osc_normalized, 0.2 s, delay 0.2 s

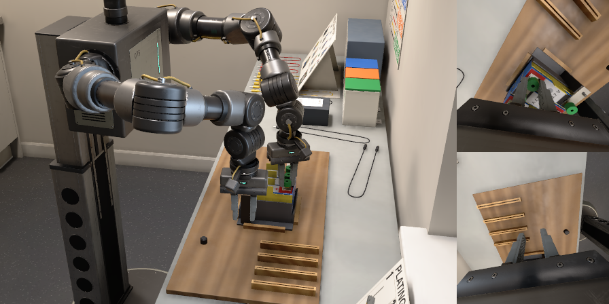R 497 -294 188, 0 0 -100, -99 -16 0, 31. L 557 -40 145, 0 0 -100, -87 -49 0, 22. Base. Camera 798 -1446 1009, -25 84 -48, 96 28 -1

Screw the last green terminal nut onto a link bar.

[0.000, 0.000, 0.000, 0.000, 0.000, 0.000, 0.43, 0.002, 0.001, -0.001, 0.000, 0.000, -0.664, 1.00, 0.000, 0.000, 0.000]
